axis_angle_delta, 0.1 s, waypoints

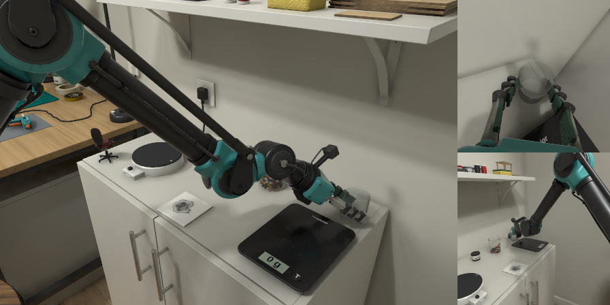R 477 -869 31, 11 -80 -59, -99 -13 -1, 58. Camera -173 -559 540, 88 -2 -48, -3 -100 -1

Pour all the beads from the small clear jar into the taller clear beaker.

position: 0.0 0.0 0.0; rotation: 0.24 -0.96 -0.11 0.1; gripper: 8.0
